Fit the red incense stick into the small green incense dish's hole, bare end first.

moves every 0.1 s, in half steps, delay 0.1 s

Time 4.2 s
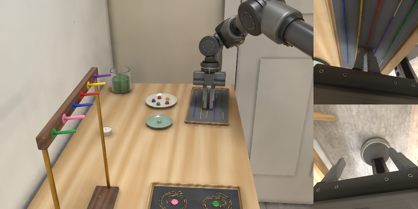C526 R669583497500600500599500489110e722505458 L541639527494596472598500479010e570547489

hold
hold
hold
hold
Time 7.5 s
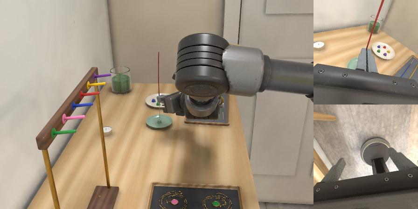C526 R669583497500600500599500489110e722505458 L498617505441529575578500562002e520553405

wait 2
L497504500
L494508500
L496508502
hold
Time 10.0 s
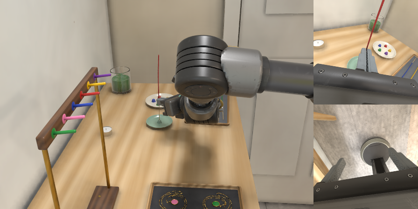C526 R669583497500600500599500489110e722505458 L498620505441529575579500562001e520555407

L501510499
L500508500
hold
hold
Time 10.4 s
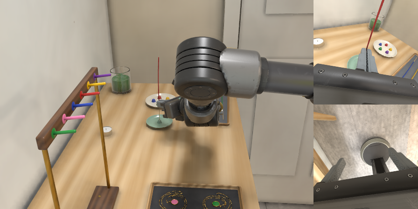C526 R669583497500600500599500489110e722505458 L498622505441529575579500562002e520556407

hold
L500502500499500499524
hold
hold
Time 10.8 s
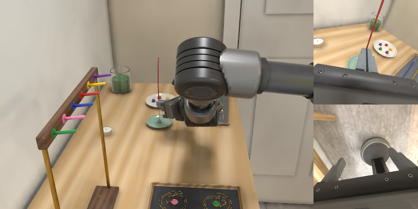C526 R669583497500600500599500489110e722505458 L498622505441529575579500562016e520556407

hold
L503496497
L513490485
L525484469
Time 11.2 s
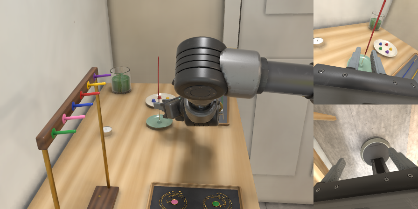C526 R669583497500600500599500489110e722505458 L499621504441529575579500562026e520555407

L537474450
L545464438
L545458441
L539462451
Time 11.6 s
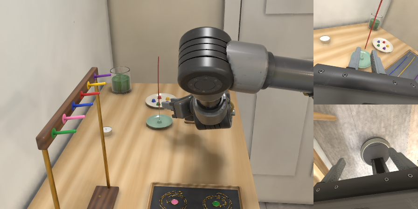C526 R669583497500600500599500489110e722505458 L507615493441530575579500562026e522548401

L521476471
hold
hold
hold
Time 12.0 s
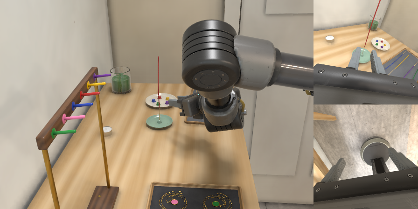C526 R669583497500600500599500489110e722505458 L510612490441529575579500562026e523546398

hold
hold
hold
hold
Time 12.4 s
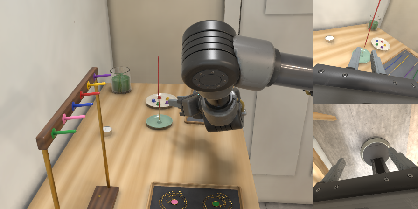C526 R669583497500600500599500489110e722505458 L510612490441529575579500562026e522546398

hold
hold
hold
hold
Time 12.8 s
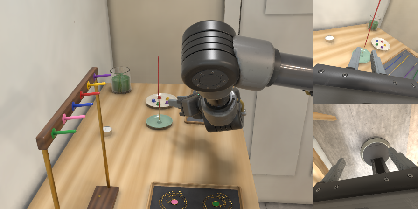C526 R669583497500600500599500489110e722505458 L510612490441529575579500562026e522546398

done
